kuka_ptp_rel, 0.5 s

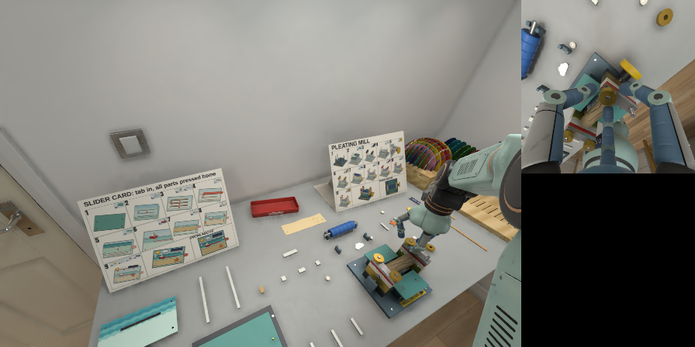R joints 38 21 98 7 53 111, 380 -305 127, 0 0 -100, -89 -46 0, 38, tips 0 -27 147, 24 14 147, -23 13 146. Torso joints 227. Base. Camera 61 202 668, 79 -8 -60, -10 -100 0

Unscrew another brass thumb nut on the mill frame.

PTP_REL {A1 0.04, A2 0.00, A3 0.00, A4 0.06, A5 0.04, A6 0.39}
GRIP(24.6)
SET_thumb({thumb_x 0.0, thumb_y 7.7, thumb_z -2.2})
SET_index({index_x -8.0, index_y -5.7, index_z -2.9})
SET_middle({middle_x 7.8, middle_y -4.5, middle_z -2.0})
